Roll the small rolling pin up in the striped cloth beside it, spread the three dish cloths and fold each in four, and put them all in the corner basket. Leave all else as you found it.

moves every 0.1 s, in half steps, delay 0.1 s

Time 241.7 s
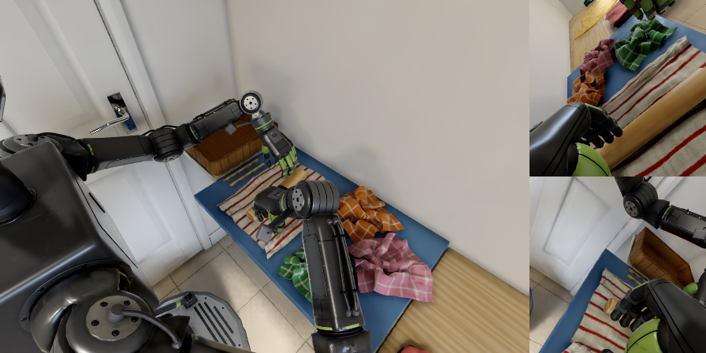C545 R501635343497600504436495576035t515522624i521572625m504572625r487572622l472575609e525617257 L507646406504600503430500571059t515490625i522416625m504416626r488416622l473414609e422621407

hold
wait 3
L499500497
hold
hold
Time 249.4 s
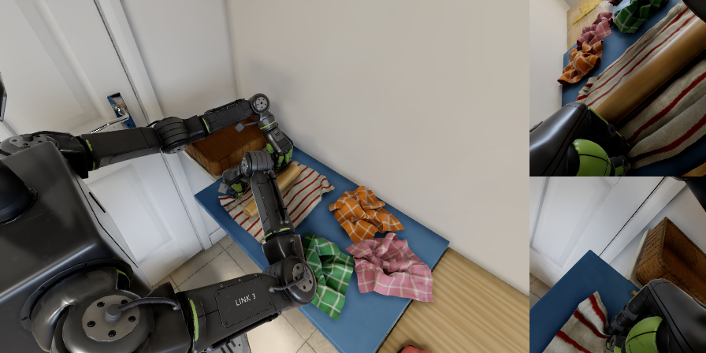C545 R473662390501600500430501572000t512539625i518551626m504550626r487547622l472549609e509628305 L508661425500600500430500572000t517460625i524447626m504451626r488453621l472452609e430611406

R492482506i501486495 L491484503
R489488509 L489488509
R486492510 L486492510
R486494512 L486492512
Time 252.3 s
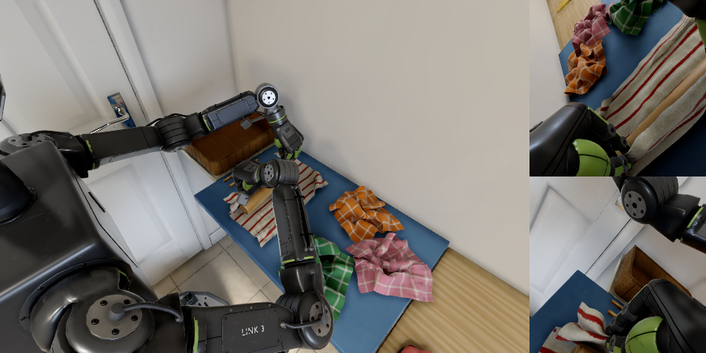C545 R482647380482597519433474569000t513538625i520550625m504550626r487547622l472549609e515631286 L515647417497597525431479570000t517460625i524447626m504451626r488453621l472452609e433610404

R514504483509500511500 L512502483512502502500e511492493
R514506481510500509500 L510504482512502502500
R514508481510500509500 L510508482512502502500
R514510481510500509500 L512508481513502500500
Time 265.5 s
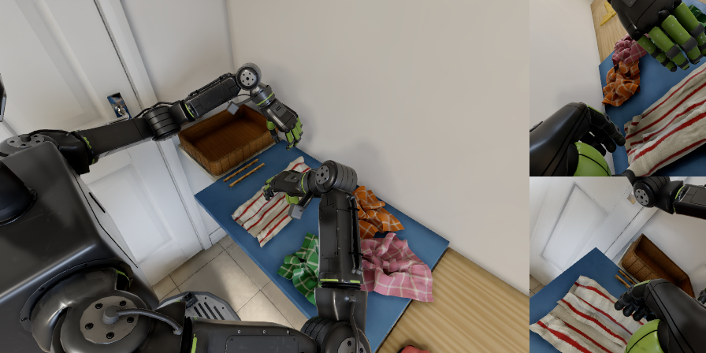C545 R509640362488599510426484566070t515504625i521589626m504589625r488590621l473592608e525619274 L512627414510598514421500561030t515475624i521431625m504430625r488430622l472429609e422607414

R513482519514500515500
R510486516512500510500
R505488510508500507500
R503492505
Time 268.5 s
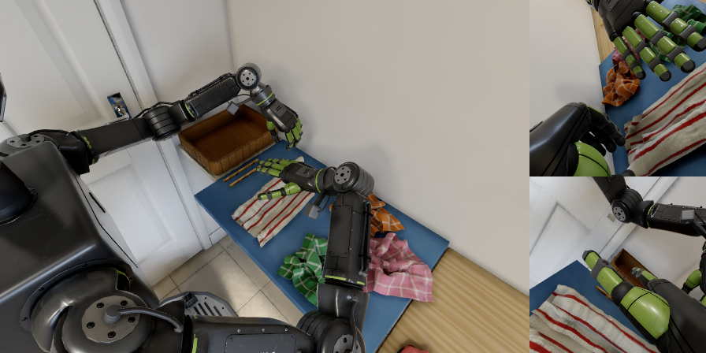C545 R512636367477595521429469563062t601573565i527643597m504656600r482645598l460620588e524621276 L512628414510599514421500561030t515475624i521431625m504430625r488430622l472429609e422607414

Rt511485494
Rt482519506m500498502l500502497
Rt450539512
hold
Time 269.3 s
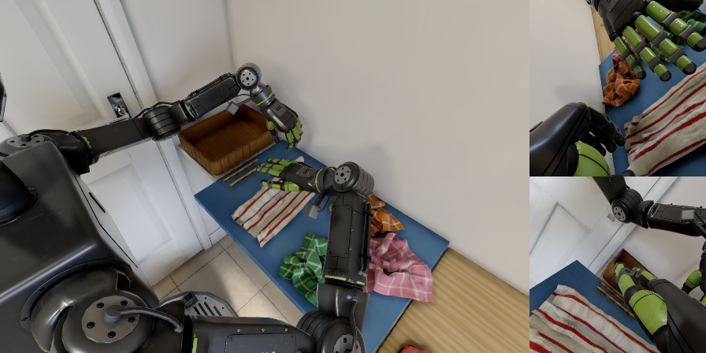C545 R512636367477595521429469563029t557603574i527643597m505650607r482645598l461620589e524621276 L512628414510599514421500561030t515475624i521431625m504430625r488430622l472429609e422607414

Rt498501501m500500499
Rt500501499m500500499
R497502503t501500499m500506493
R494510511t499501499e499498508
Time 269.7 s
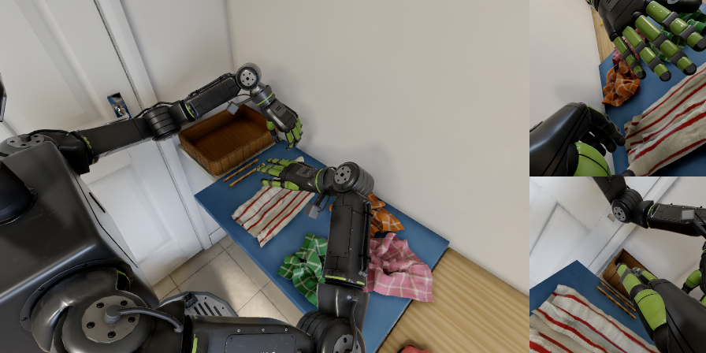C545 R512636367477595521429469563026t556604575i527643597m505647610r482645598l461620589e524621276 L512627414510599514421500561030t515475624i521431625m504430625r488430622l472429609e422607414

R491520520t501500500
R489528528502500501500t499500500
R488534532503500503500t501500500m499500500
R487534534t499500500
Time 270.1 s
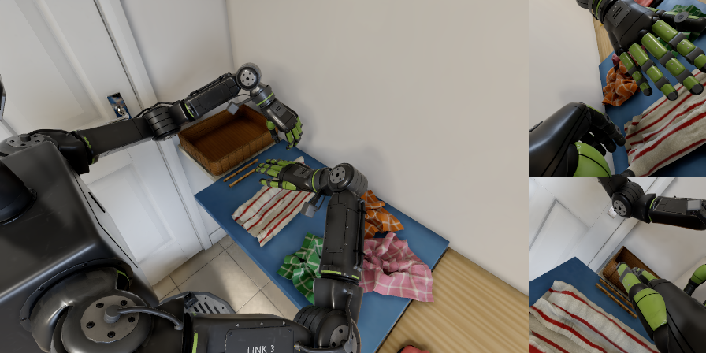C545 R510643373476595522430467563028t555604574i527643597m505651606r482645598l461620589e522623281 L512628414510598514421500561030t515475624i521431625m504430625r488430622l472429609e422607414

R487534534501500503500
R487534534502500501500m500500499
R489534534504500501500
R489534534t501500500m500500499
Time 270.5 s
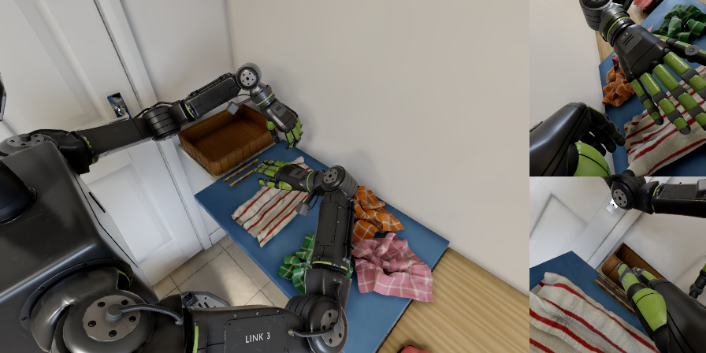C545 R508650379474594523430466563027t555604574i527643597m504648608r482645598l461620588e520625285 L512628414510598514421500561030t515475624i521431625m504430625r488430622l472429609e422607414

R488534532501500503500m500506493
R488534532501500503500
R489534534504500501500
R489532534504500501500
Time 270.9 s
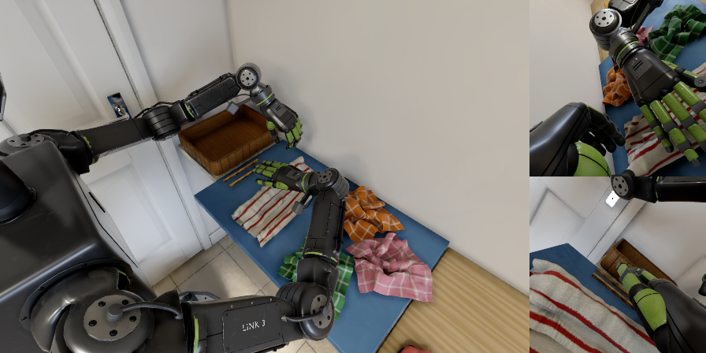C545 R506658388472593524430463562028t556604574i527643597m504651605r482645598l461621588e515628294 L512628414510598514421500561030t515475624i521431625m504430625r488430622l472429609e422607414

R490534526m501500500
R494536513
R497534503
R498526499m500500499
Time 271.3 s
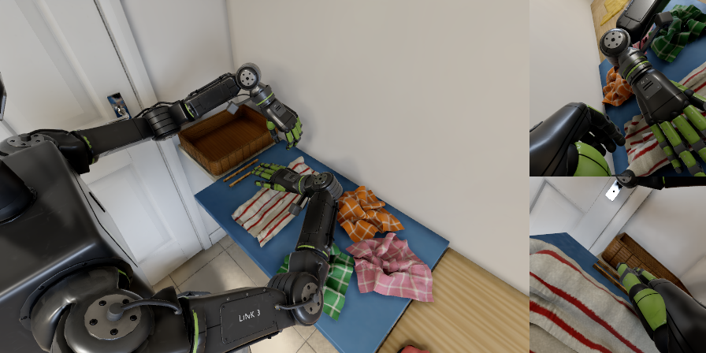C545 R505666391472593525431462561028t556604574i527643597m505650607r482645598l461621588e512630298 L512628415510599514421500561030t515475624i521431625m504430625r488430622l472429609e422607414

R501516498
Rm500500499
Rm500506493
hold
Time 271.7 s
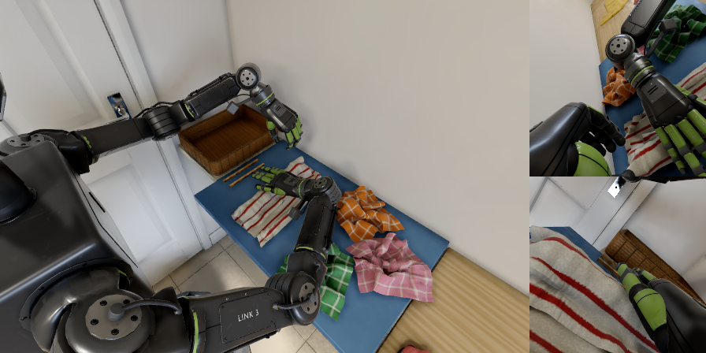C545 R505669391472593525431462561026t556604574i527643597m505647609r482645598l461621588e511631298 L512628414510599514421500561030t515475624i521431625m504430625r488430622l472429609e422607414

hold
R499502497
R498506499m500499500
R498508499
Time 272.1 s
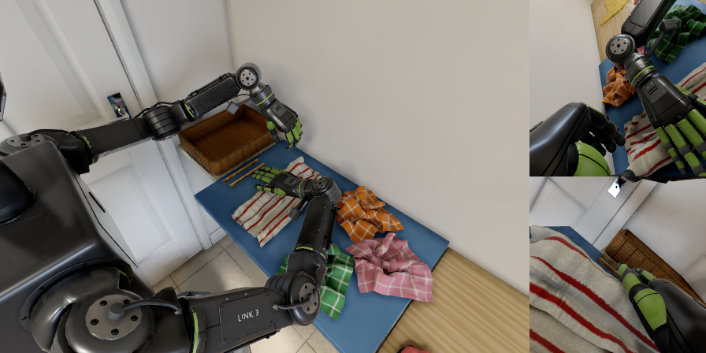C545 R505670391472593525431462561028t556604574i527643597m505650606r482645598l461621588e511631298 L512628414510599514421500561030t515475624i521431625m504430625r488430622l472429609e422607414

R498508499
Rm500506493
hold
hold
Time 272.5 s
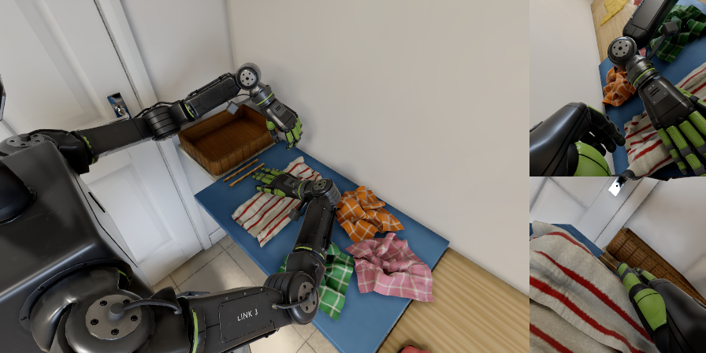C545 R505671392472593525431462561027t556604574i527643597m505649607r482645598l461621588e510631299 L512627414510598514421500561030t515475624i521431625m504430625r488430622l472429609e422607414

R494502500t499499501
R490502505m500499500
R484504510500500500500
R481504513t502499502
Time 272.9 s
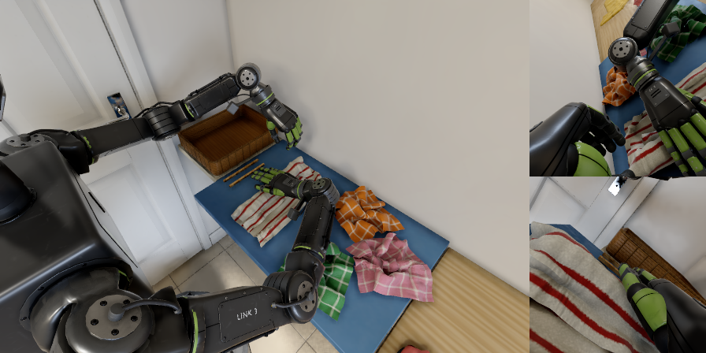C545 R503671393471592525431462561026t554604574i527643597m505648608r482645598l461621588e510631300 L512628414510599514421500561030t515475624i521431625m504430625r488430622l472429609e422607414

R479506512m500505494
R481506513
R481508515l499502497
R481508515
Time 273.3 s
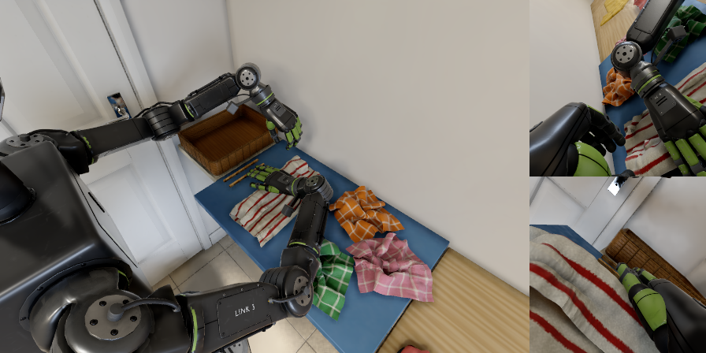C545 R499671396471592525431462561028t556604575i527643597m505650607r482645598l461621588e508632302 L512627414510598514421500561030t515475624i521431625m504430625r488430622l472429609e422607414

R481508515
R481510513e494498511
R484510510
R492510506
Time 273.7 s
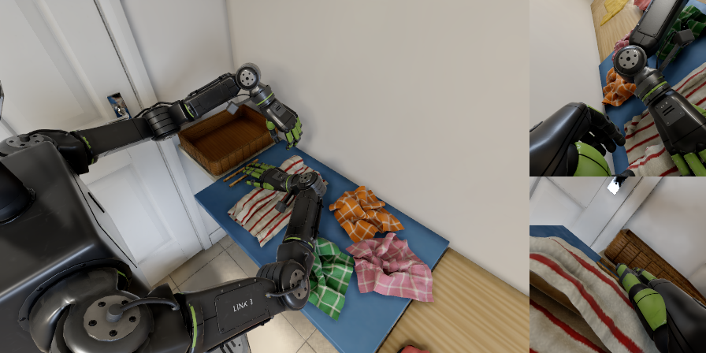C545 R496671399471592525431462561028t556603575i527643597m505650606r482645598l460621588e507631304 L512627414510598514421500561030t515475624i521431625m504430625r488430622l472429609e422607414

R495510503
Rt499500500
hold
Rt499501499
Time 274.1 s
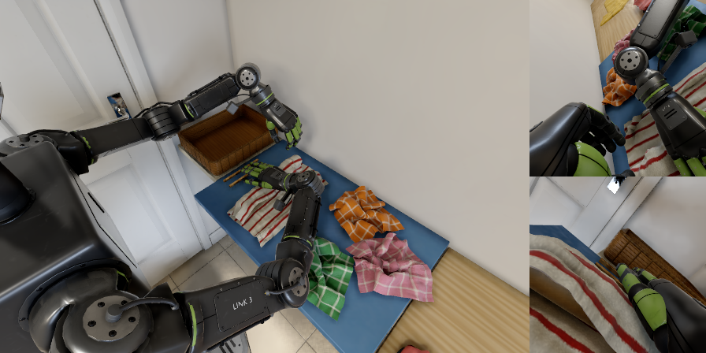C545 R495671400472593525431462562028t555604575i527643597m505650606r482645598l460621588e507631305 L512627414510598514421500561030t515475624i521431625m504430625r488430622l472429609e422607414

hold
hold
hold
hold
R504510493t500500501
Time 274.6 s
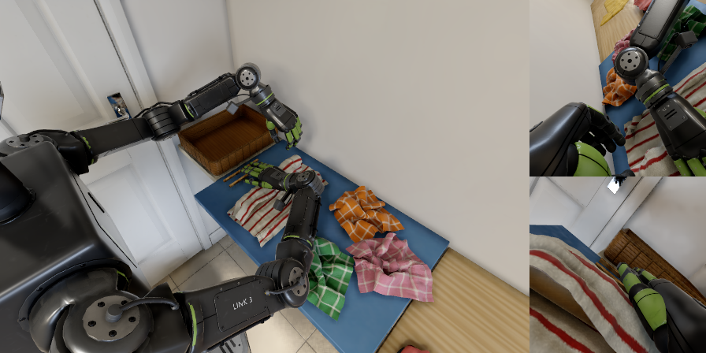C545 R495671400472593525431462562027t555604574i527643597m505650606r482645598l460621588e507631305 L512627414510598514421500561030t515475624i521431625m504430625r488430622l472429609e422607414

R510508488
R516506482
R519504479t499500501
R521504479
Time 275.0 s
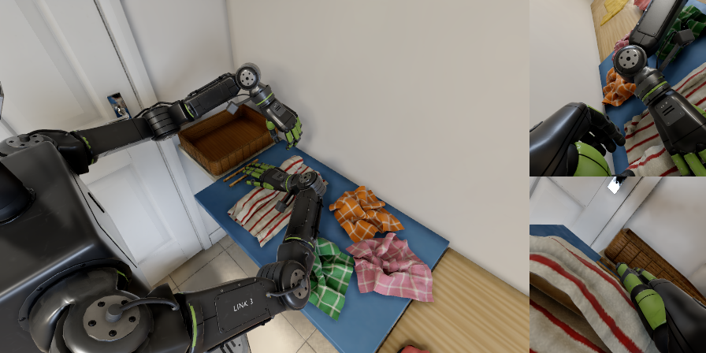C545 R497671399472593525431462562028t557604574i527643597m505650606r482645598l460621588e508631304 L512627414510598514421500561030t515475624i521431625m504430625r488430622l472429609e422607414

R519502479
R519502479
R519500479t501499500
R519500479t501499500
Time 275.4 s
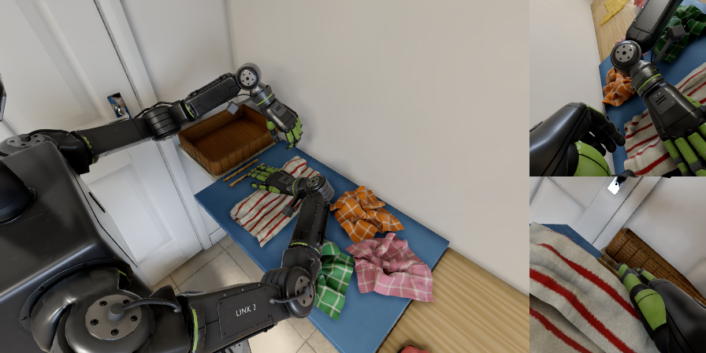C545 R502671394471593525431462562027t555604574i527643597m505650606r482645598l460621588e510631300 L512627415510598514421500561030t515475624i521431625m504430625r488430622l472429609e422607414

R520502477t501499500
R520502477
R517500478
R517500480t502499501
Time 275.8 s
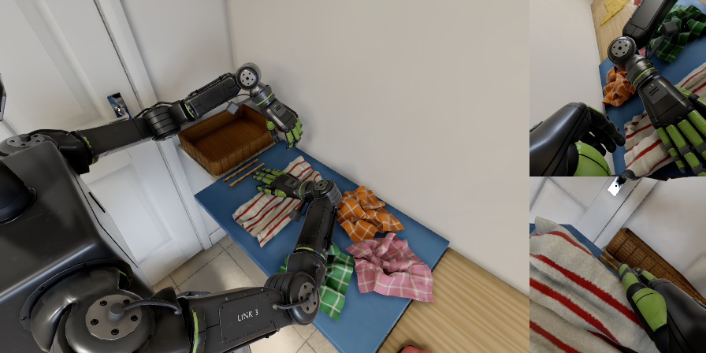C545 R506670390471592525431462562027t554604574i527643597m505650606r482645598l460621588e511631297 L512627414510599514421500561030t515475624i521431625m504430625r488430622l472429609e422607414

R516500482
R513500485
R508500488t501499501
hold
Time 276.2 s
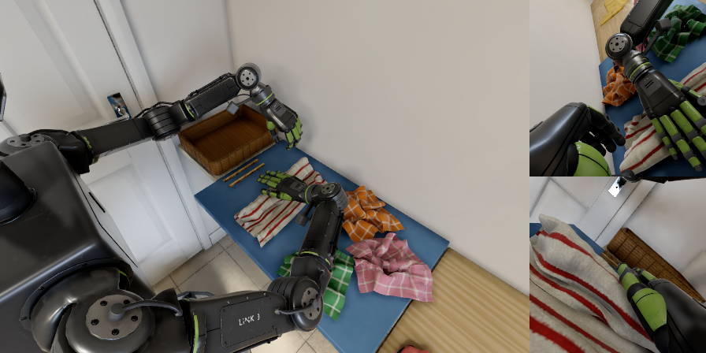C545 R510670387471592525431462562028t556604574i527643597m505650606r482645598l460621588e512631296 L512627414510599514421500561030t515475624i521431625m504430625r488430622l472429609e422607414

hold
R499500497
hold
Rt501499502
R504500495
R509498490
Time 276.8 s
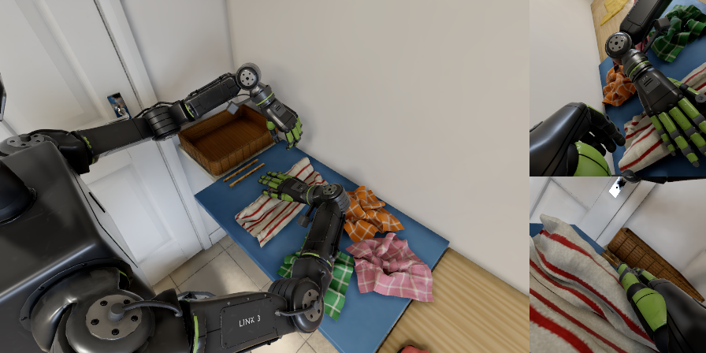C545 R510670387471592525431462562028t556604574i527643597m505650606r482645598l460621588e513631295 L512627414510599514421500561030t515475624i521431625m504430625r488430622l472429609e422607414

R516498484t501499501
R519498481t502499501
R519498479
R519498479
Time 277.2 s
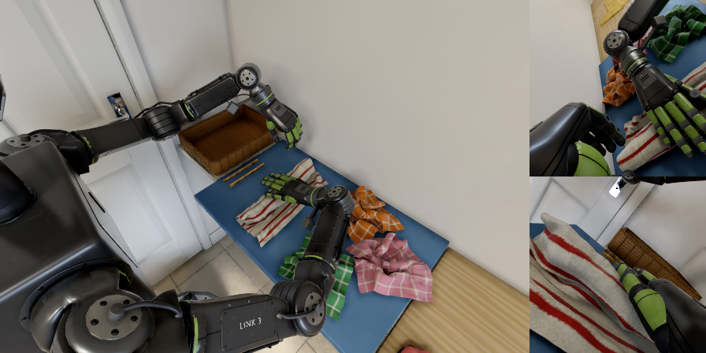C545 R514670384471592525431462561028t557604575i527643597m505650606r482645598l460621588e514630293 L512628414510599514421500561030t515475624i521431625m504430625r488430622l472429609e422607414

R519498479t499500501l500503497
R519498479t498500501l500503496
R521496479t498500501
R521494479t500499500l500500499e512488489
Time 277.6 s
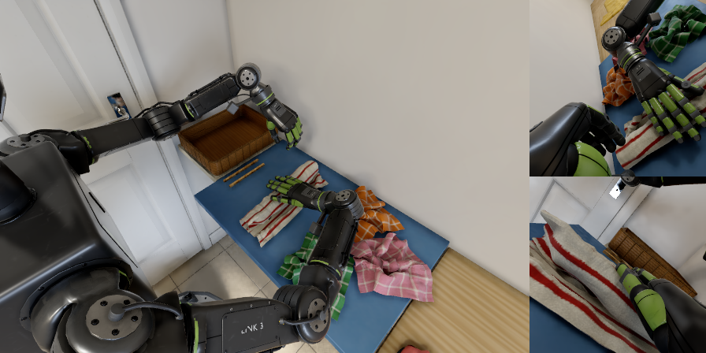C545 R518670379471592525431462561028t555604575i527643597m505650606r482645598l460624584e515630291 L512627414510599514421500561030t515475624i521431625m504430625r488430622l472429609e422607414

R519492481t501500499m500503496l500499501e512486489
R519492481m500500499e507492492
R521492479t500501499m500501498e504494495
R519494479m499501497e506494496
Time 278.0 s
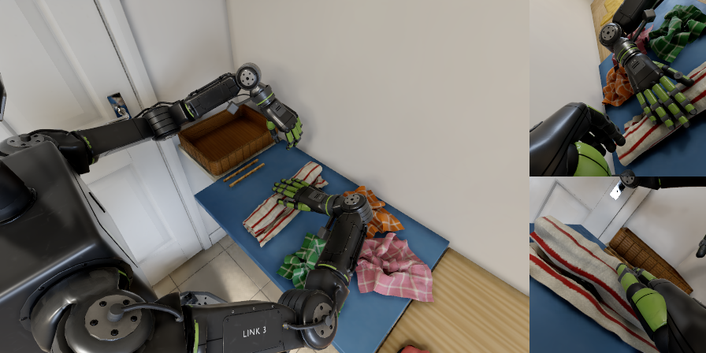C545 R522669376472593525431462562029t556603575i527643597m505650606r482645598l460623585e517628289 L512627414510598514421500561030t515475624i521431625m504430625r488430622l472429609e422607414

R518496483m499505492
R516496484m500506491
R512496487m500502494
R507496490m500501497
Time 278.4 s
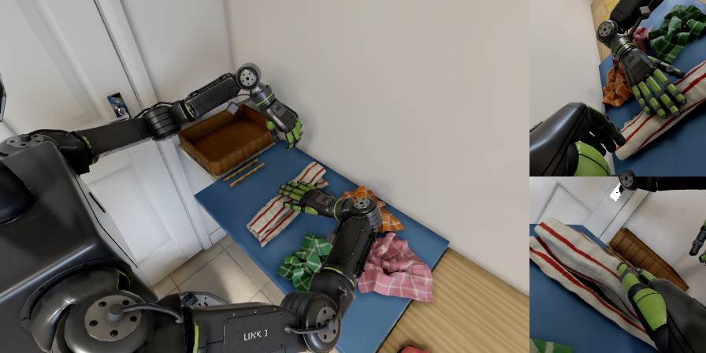C545 R526668372471593525431462561029t555604574i527643597m504652604r482645598l460623585e518627287 L512628414510598514421500561030t515475624i521431625m504430625r488430622l472429609e422607414

R502496494m500500499
Rm500500501
hold
hold
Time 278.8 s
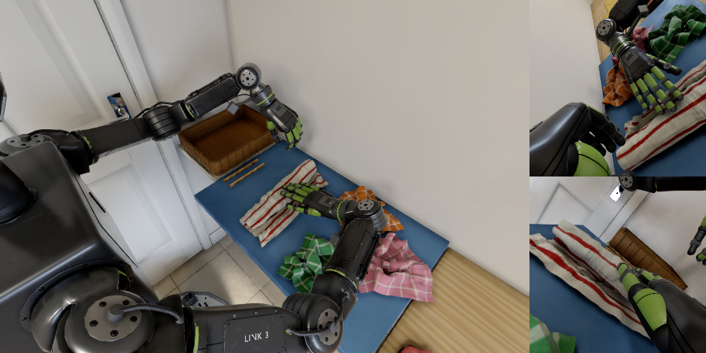C545 R528668371471593525431462561030t555604574i527643597m504654601r482645598l460623585e518627287 L512627414510599514421500561030t515475624i521431625m504430625r488430622l472429609e422607414

hold
hold
hold
hold
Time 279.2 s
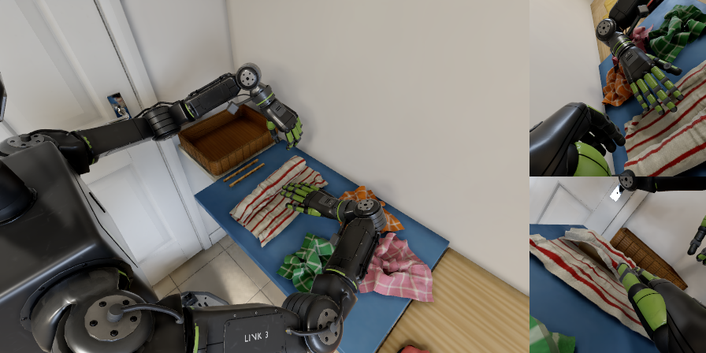C545 R528668371471593525431462562029t555604574i527643597m504653602r482645598l460623585e518627287 L512627414510599514421500561030t515475624i521431625m504430625r488430622l472429609e422607414

hold
hold
hold
hold
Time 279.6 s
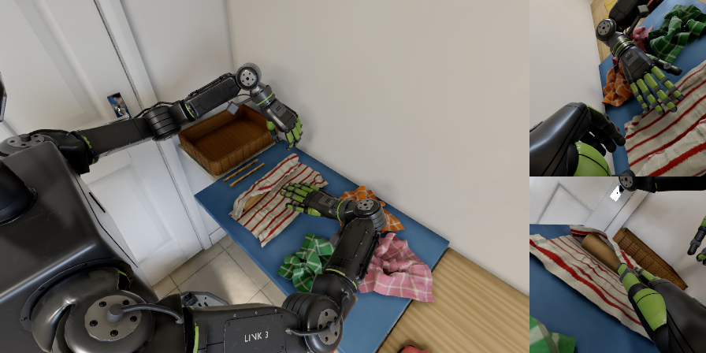C545 R528668371471593525431462561029t555604574i527643597m504653602r482645598l460623585e518627287 L512627414510599514421500561030t515475624i521431625m504430625r488430622l472429609e422607414

hold
R491488508
R483478513
R476466522
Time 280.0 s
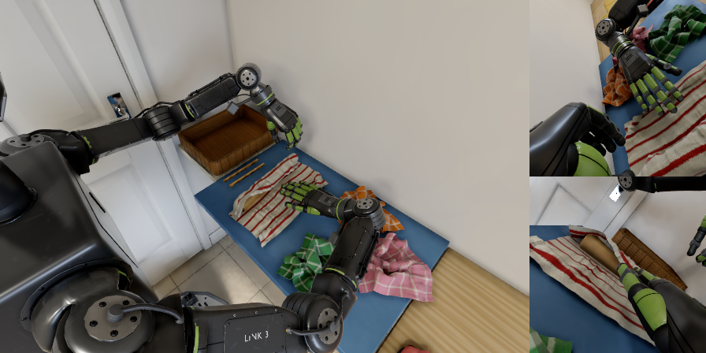C545 R526666373471593525431462561029t555604574i527643597m504653602r482645598l460623585e518626287 L512628414510599514421500561030t515475624i521431625m504430625r488430622l472429609e422607414

R473462527
R464472533
R460488533
R456498534
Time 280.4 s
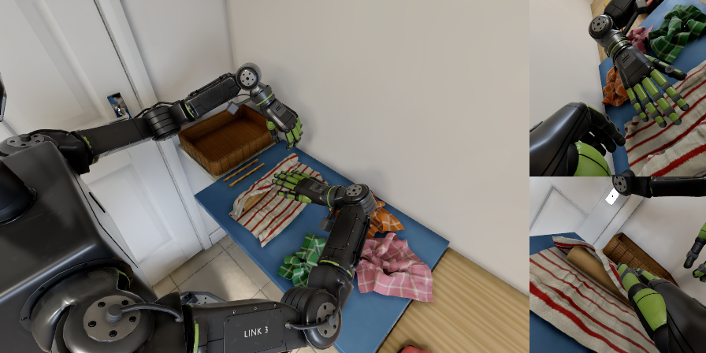C545 R521661378472593525431462562029t555604574i527643597m504653602r482645598l460623585e518626289 L512627414510598514421500561030t515475624i521431625m504430625r488430622l472429609e422607414

R455502536
R455504536
R453504535
R453502535e488502524
